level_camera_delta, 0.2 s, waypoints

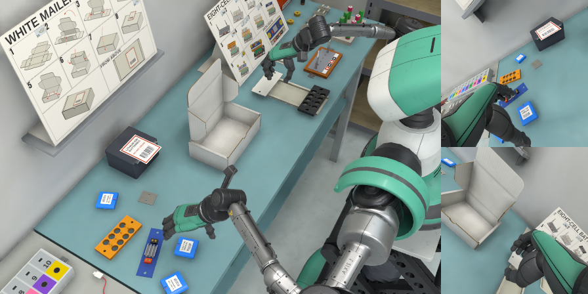R 172 1050 1214, 1 100 0, -93 1 38, 37, tips 15 21 124, 21 72 125, 4 73 125, -13 73 121, -27 75 109. L -84 1121 697, 2 100 1, 97 -2 -24, 93, tips 15 7 124, 21 -101 125, 4 -100 126, -12 -101 121, -28 -100 104. Base. Camera 2062, -1 75 66, 100 1 0

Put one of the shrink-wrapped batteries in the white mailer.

R501499499500499500499t500500500i500500500m500500500r500500500l500500500 L502499499500501501499t500500500m500500500r500500500l500500500 B515497501
